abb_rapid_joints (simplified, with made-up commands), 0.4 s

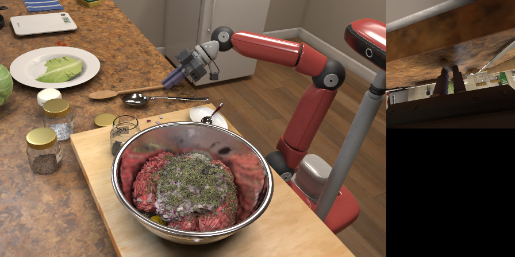R joints 12 -19 -26 103 26 51 -44, 417 -222 926, 80 -6 -60, 7 100 0, 11. Torso joints 193. Camera 882 704 1555, -42 -67 -61, -88 47 10
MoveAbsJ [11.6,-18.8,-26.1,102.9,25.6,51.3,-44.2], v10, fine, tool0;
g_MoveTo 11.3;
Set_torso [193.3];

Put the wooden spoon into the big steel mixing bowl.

MoveAbsJ [0.9,-20.7,-32.5,102.0,18.8,50.3,-38.4], v150, fine, tool0;
g_MoveTo 0.0;
